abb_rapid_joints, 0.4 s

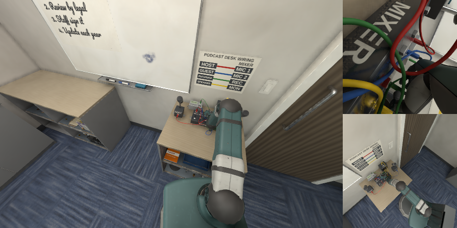R joints 16 65 93 -50 -79, 728 -224 73, 53 -77 -36, 81 58 -5, 10, tips 18 29 107, 18 65 108, 6 44 74. Torso joints 713. Base. Camera 19 171 844, 67 -1 -74, -2 -100 0
MoveAbsJ [16.1,65.2,93.2,-50.0,-79.1], vmax, fine, tool0;
g_MoveTo 10.0;
Set_thumb [17.6,29.1,106.7];
Set_index [17.7,64.7,107.9];
Set_middle [6.4,43.6,74.1];
Set_torso [712.8];
Set_base [0.0,0.0,0.0];

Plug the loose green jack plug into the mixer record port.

MoveAbsJ [16.2,65.6,92.4,-49.6,-79.1], vmax, fine, tool0;
g_MoveTo 6.1;
Set_thumb [17.6,34.1,106.7];
Set_index [17.7,59.7,107.9];
Set_middle [6.4,43.6,74.2];
Set_base [-0.1,0.0,0.0];
